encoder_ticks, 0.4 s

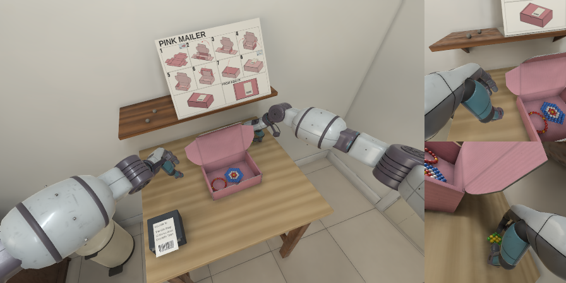R joints 92 37 -64 63 86 -49 -42, 949 -242 788, 17 -4 -99, 59 81 7, 17, tips 24 32 133, 26 84 134, 9 54 81. L joints 133 55 -116 109 59 -38 88, 791 166 950, 5 -44 -90, -99 -11 0, 46, tips 22 -24 153, 30 -91 155, 6 -91 154. Torso joints 410. Base. Camera 293 122 1551, 68 -16 -71, -33 -94 -11
3091,2470,1317,2769,3025,1490,1566,17,24,32,133,26,84,134,9,54,81,3563,2668,723,3292,2722,1620,3050,46,22,-24,153,30,-91,155,6,-91,154,410,0,0,2048

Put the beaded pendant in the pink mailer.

3052,2582,1341,2882,3063,1504,1573,15,24,33,133,25,81,134,9,56,79,3561,2668,722,3292,2721,1621,3051,47,22,-24,153,30,-92,155,6,-91,155,411,0,0,2048
